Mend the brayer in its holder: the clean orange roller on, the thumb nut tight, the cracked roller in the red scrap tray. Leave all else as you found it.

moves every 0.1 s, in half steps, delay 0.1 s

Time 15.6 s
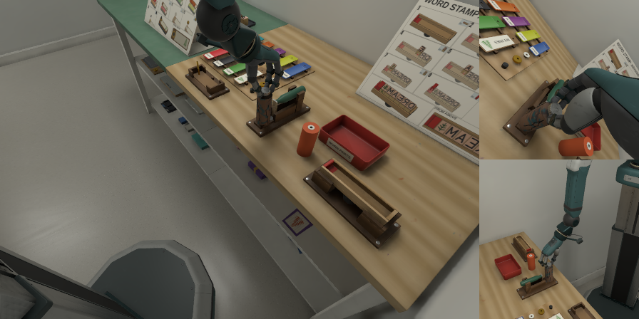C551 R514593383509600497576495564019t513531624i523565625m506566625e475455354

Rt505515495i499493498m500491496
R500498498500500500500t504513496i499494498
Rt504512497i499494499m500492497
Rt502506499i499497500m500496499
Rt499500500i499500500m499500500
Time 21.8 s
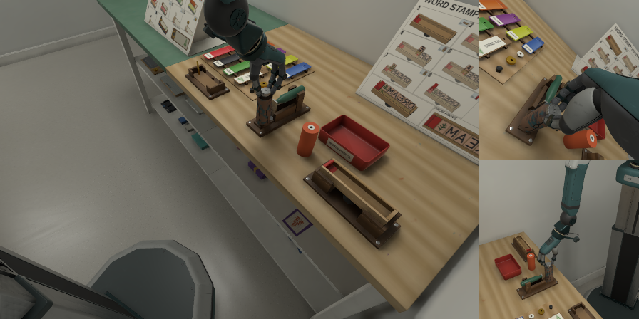C551 R515592383500600500583500555020t516528624i522564625m505563626e476454352

Ri502489497m504495497
Rt498517496
Rt497501500i503498500m502501500
Rt497498500i504502500m501503500
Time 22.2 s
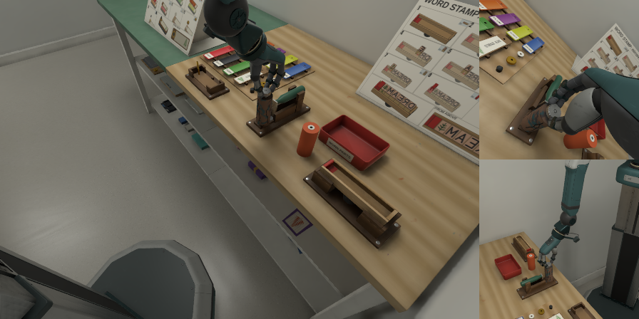C551 R515592383500600500583500555018t508529624i528559625m512566625e476454353

Rt498496500i504504501m501505500
Rt500496500i502504500m498504500
Rt506496500i496506500m493501500
Rt512497500i491507500m489496500
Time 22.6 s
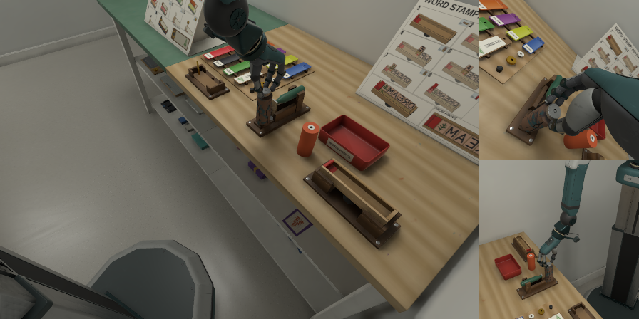C551 R515592383500600500583500555026t506525624i532563625m512570625e476454353

R500500500t514499500i488507500m488493500
Rt510502500i491503500m493493500
Rt504508499i495496499m498493499
Rt500515497i498490499m503491498
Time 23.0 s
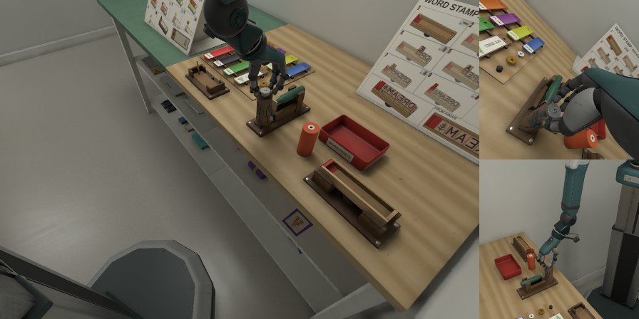C551 R515592383500600500583500555028t520524624i520570625m499565626e476454353

Rt498517496i499488498m504491497
Rt495513497i500490498m503495498
Rt494513497i501491498m503496498
Rt494513496i503491498m503496498
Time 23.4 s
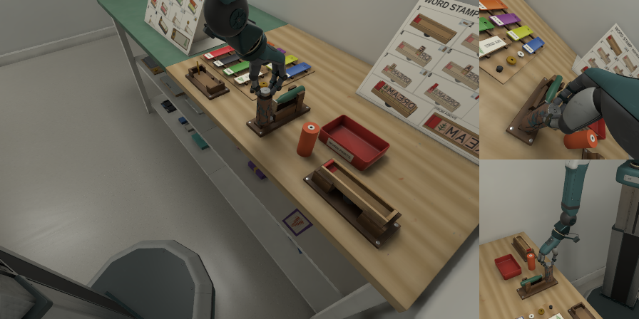C551 R515592383500600500583500555019t520529624i518566625m502560625e476454353

Rt494514496i504490498m504496498
Rt495515496i504490498m504496498
Rt495516496i503489498m505496498
Ri502489497m504495497
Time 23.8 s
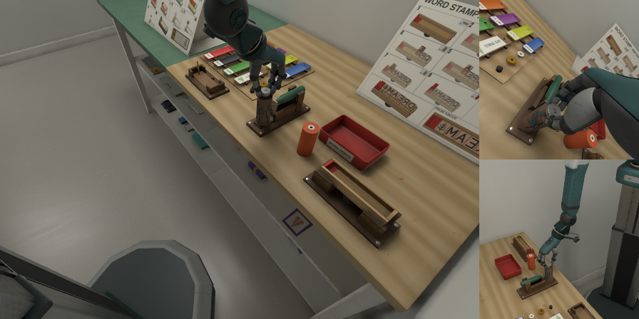C551 R515592383500600500583500555021t515528624i523564626m506563626e476454353

Rt497517495i501489497m503495497
Rt499517496
Rt498499500i503501500m501502500
Rt498496501i505504501m501505500
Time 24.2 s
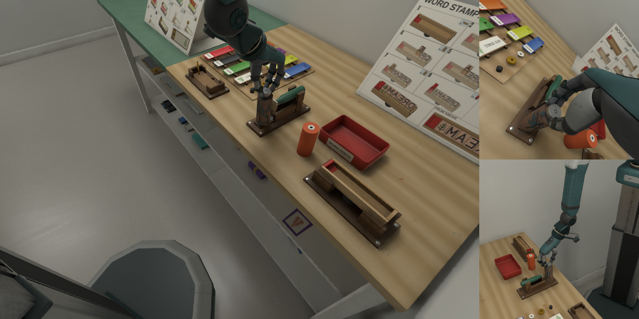C551 R515592383500600500583500555017t506530624i528558625m512566625e476454353

Rt500495501i504505501m500504500
Rt504495500i499506500m495502500
Rt510496500i493507500m490498500
Rt514498500i488507500m488494500
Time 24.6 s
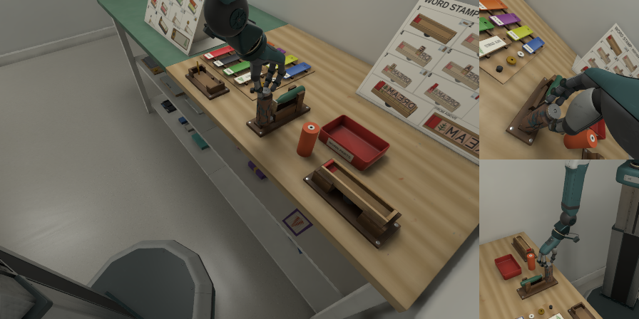C551 R515592383500600500583500555027t506525625i532564626m512570625e476454353

Rt512501500i489504500m491493500
Rt507506499i493499499m496493499
Rt501513497i497492498m501492498
Rt498517496i499489498m504491497
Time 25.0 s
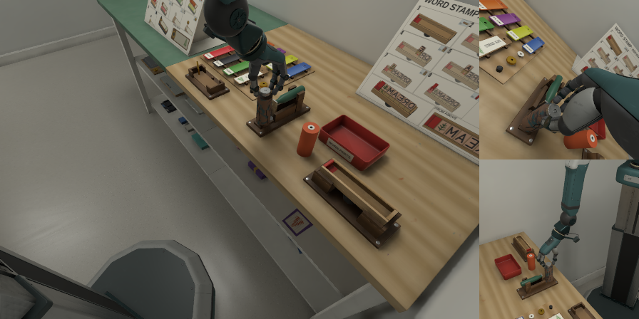C551 R515592383500600500583500555027t521525624i519569625m499563625e476454353

Rt495513497i500490498m504494498
Rt495512497
Rt494512497i502491499m503496499
Rt494513496i503491498m503496498
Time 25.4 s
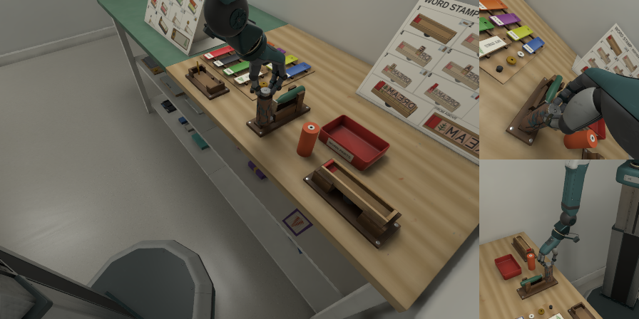C551 R515592383500600500583500555019t519529624i518565625m503561625e476454353

Rt494514496i504490498m504496498
Rt495515496i504490497m504496497
Rt496516496i503489498m505495497
Rt497517496m504495498
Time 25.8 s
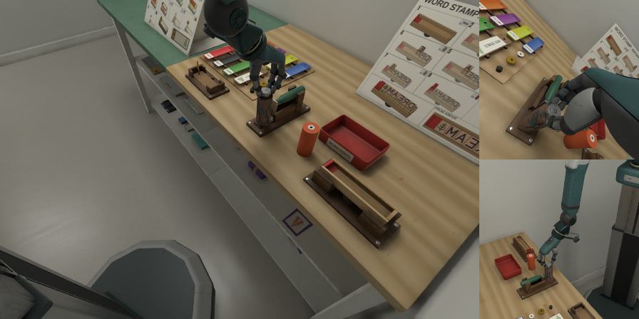C551 R515592383500600500583500555020t514528624i524563625m507564626e476454353

Rt498517496i500490498
Rt497501500i503499500m501502500
Rt497498500i504502500m501504500
Rt498496500i504504500m500505499
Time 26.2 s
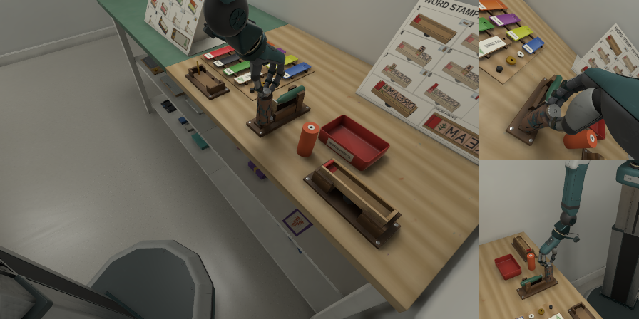C551 R515592383500600500583500555020t507528624i529560625m512567626e476454353

Rt501496500i501505500m497503500
Rt507496500i495506500m492500500
Rt512497500i490507500m489496500
R500500500t514499500i488506500m489493500
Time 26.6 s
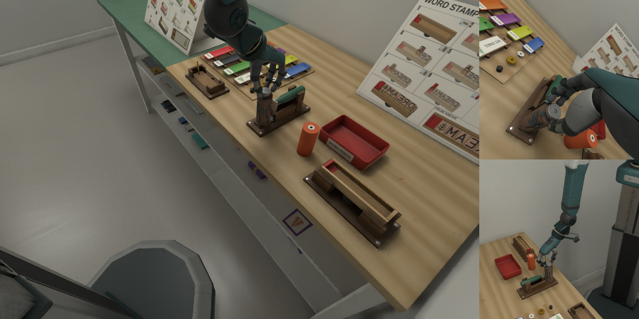C551 R515592383500600500583500555028t508525624i530565625m509570625e476454353

Rt509503500i492502500m494493500
Rt503510498i496495499m499492499
Rt499516497i498489499m503491498
Rt498516496i499488498m504491497
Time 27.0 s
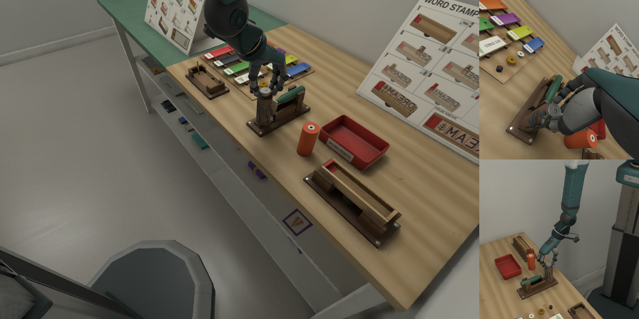C551 R515592383500600500583500555024t521527624i519569625m499562625e476454353

Rt495512497i500490498m504495498
Rt494512497i502491498
Rt493513497i503491498m503496498
Rt494514496i504490497m504496497
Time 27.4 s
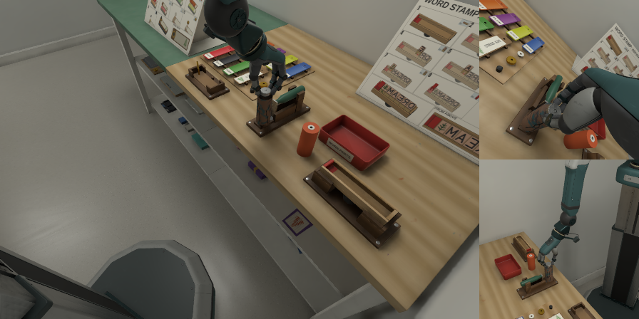C551 R515592383500600500583500555020t520529624i518565625m503561626e476454353

Rt494515496i504490497m505496497
Rt496516496i503490498m505495497
Rt497516496i502490498m504494498
Rt499517496i501490498m502494498
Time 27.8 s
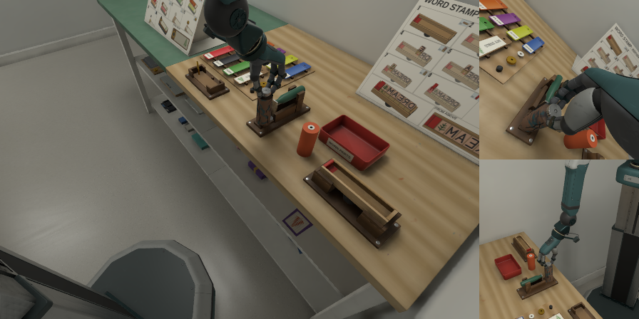C551 R515592383500600500583500555020t511529624i525562625m509565626e476454353

hold
Rt498498500i503502500m501502499
Rt498495500i505504500m501505499
Rt500495500i503505500m499504499
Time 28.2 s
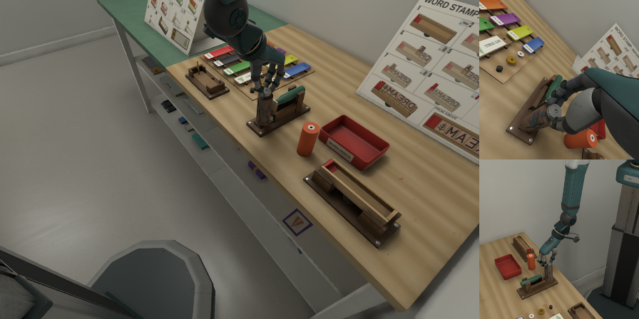C551 R515592383500600500583500555018t506530624i529559625m512567626e476454353

Rt505495500i498507500m494501500
Rt511497500i492507500m489497500
Rt514499500i488507500m488494500
Rt511501500i490503500m492494500
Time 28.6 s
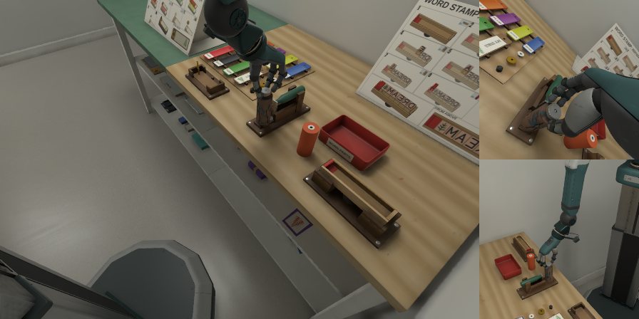C551 R515592383500600500583500555029t513524624i526567625m505568625e476454353

Rt505507500i494498500m497493500
Rt500513498i497491499m502491499
Rt498517496i499488498m504490497
Rt495513497i500490498m504494498
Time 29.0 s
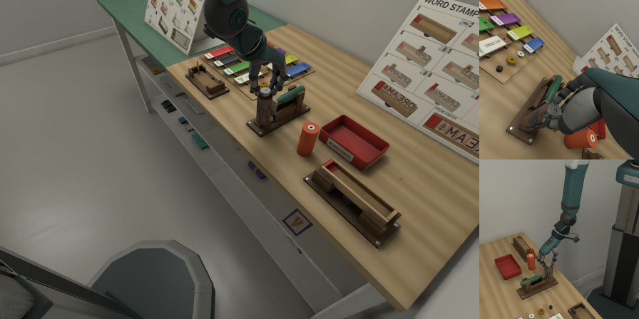C551 R515592383500600500583500555020t521528624i518567625m500561625e476454353

Ri501491498m503495498
Rt495513496i502491498m503496498
Rt494514496i503491498m503497498
Ri504490498m504497498
